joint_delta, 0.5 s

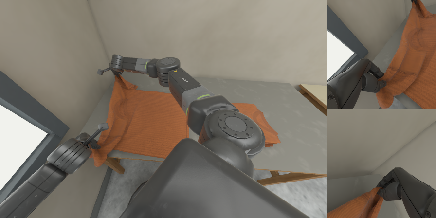R joints 85 34 -93 48 -134 41 -132, 750 -386 127, 25 -20 -95, 93 -20 29, 0, tips 15 40 124, 22 52 126, 3 47 125, -13 46 122, -28 49 109. L joints 58 19 -76 117 23 -96 89, 413 -26 75, 1 -17 -99, -100 -5 0, 0, tips 14 -38 125, 21 -51 126, 4 -51 126, -12 -47 122, -27 -49 109. Torso joints 288. Base. Head -50 48. Camera 65 -62 575, 40 -51 -76, -77 -64 3

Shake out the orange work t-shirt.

R488489498482493488509501t504531485i497480491m502492496r500501500l500501500 L495499497493494501503500t505468485i498519491m501509495l499500500 B500500500
